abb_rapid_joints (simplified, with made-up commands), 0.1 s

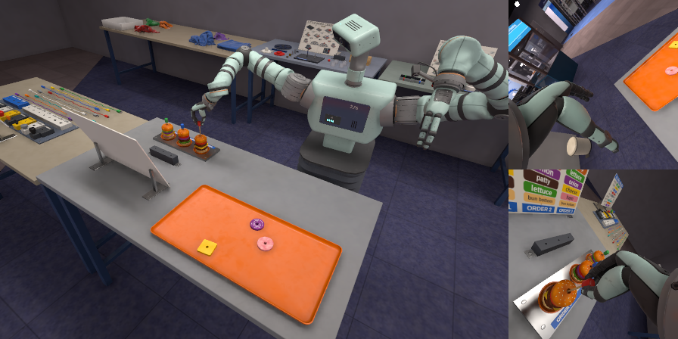R joints 102 127 -108 121 -151 102 -110, 303 -593 166, -4 -2 -100, 10 -99 2, 9, tips 12 27 104, 18 49 106, 3 48 105. L joints 118 79 -66 99 131 -114 85, 483 242 442, 0 0 -100, -100 0 0, 81, tips 13 10 103, 18 -89 104, 3 -90 105. Torso joints 247. Base. Camera 1229 124 782, -72 -33 -61, -45 89 4
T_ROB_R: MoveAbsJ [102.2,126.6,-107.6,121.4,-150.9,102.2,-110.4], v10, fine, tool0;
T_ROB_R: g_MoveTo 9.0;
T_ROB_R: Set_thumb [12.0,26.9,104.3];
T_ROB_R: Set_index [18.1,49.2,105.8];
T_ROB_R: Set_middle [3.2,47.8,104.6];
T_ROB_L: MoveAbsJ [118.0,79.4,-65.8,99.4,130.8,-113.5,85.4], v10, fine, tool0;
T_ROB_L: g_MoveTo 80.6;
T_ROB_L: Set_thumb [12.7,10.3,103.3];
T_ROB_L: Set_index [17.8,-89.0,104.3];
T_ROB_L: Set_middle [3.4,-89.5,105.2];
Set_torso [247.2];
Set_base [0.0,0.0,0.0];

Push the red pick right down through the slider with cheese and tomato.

T_ROB_R: MoveAbsJ [101.9,126.4,-108.3,121.6,-150.9,101.3,-109.1], v30, fine, tool0;
T_ROB_R: g_MoveTo 0.0;
T_ROB_R: Set_thumb [13.9,35.5,102.1];
T_ROB_R: Set_index [17.3,40.0,102.8];
T_ROB_R: Set_middle [3.4,45.9,103.4];
